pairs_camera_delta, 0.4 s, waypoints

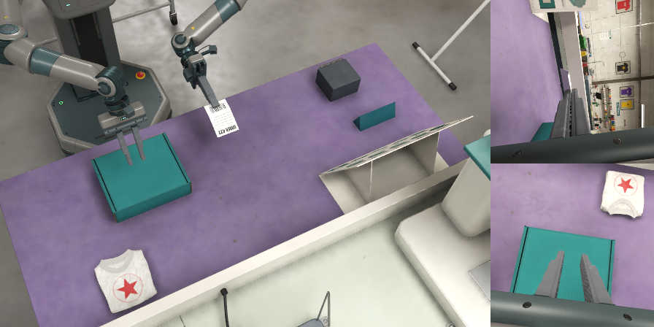R -330 -16 1780, 17 81 55, -89 37 -27, 30. L -99 -191 1918, 44 83 -36, 9 -43 -90, 0. Base. Camera 1669, 2 -55 -84

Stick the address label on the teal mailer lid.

R: position x=+0 y=+9 z=-7 rotation rx=+0.0 ry=+0.0 rz=+0.0 | L: position x=-73 y=+39 z=-27 rotation rx=+1.0 ry=-0.7 rz=+0.5 | base forward=+0 left=+0 turn_left=+0.0
